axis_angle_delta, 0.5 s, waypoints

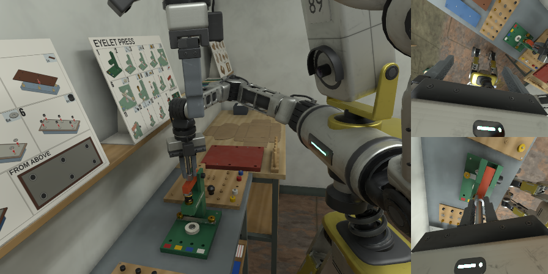R 424 -200 1038, 0 0 -100, -97 -23 0, 21. L 376 148 1347, 0 0 -100, 0 -100 0, 110. Base. Camera 370 530 1429, -1 -94 -35, -100 4 -8

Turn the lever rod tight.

right position: -0.1 -0.1 0.0; rotation: 0.00 0.00 -1.00 14.1; gripper: 0.0
left position: 0.0 0.0 0.0
base: 0.0 0.0 0.0
